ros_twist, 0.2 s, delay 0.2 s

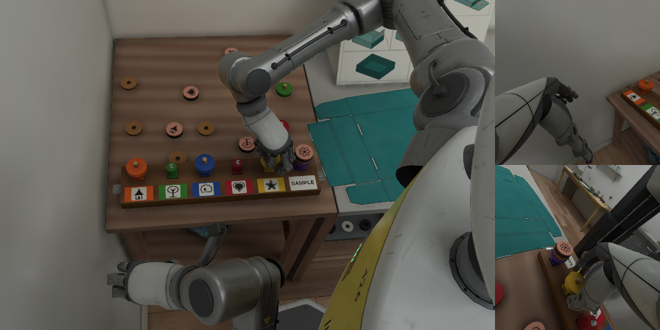R 355 -325 847, 0 0 -100, -95 32 0, 50, tips 13 18 134, 26 83 135, 6 84 136, -11 43 71. L 410 46 926, 19 -29 -94, -86 -51 -2, 104, tips 9 10 133, 25 -112 135, 6 -113 135, -11 -113 131. Base. Camera 202 209 1718, 19 -48 -86, -88 -47 7

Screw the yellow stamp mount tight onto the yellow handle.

right_twist: {linear: {x: 0.000, y: 0.000, z: 0.000}, angular: {x: 0.01, y: -0.04, z: -0.13}}
right_gripper: {position: 0.041}
right_thumb: {thumb_x: 0.007, thumb_y: 0.029, thumb_z: 0.000}
right_index: {index_x: -0.004, index_y: -0.021, index_z: 0.000}
right_middle: {middle_x: 0.000, middle_y: -0.031, middle_z: -0.005}
right_ring: {ring_x: 0.000, ring_y: 0.000, ring_z: 0.000}
left_twist: {linear: {x: 0.000, y: 0.000, z: 0.000}, angular: {x: 0.00, y: 0.00, z: 0.00}}
left_gripper: {position: 0.104}
left_thumb: {thumb_x: 0.000, thumb_y: 0.000, thumb_z: 0.000}
left_index: {index_x: 0.000, index_y: 0.000, index_z: 0.000}
left_middle: {middle_x: 0.000, middle_y: 0.000, middle_z: 0.000}
left_ring: {ring_x: 0.000, ring_y: 0.000, ring_z: 0.000}
cmd_vel: {linear: {x: 0.000, y: 0.000}, angular: {z: 0.00}}
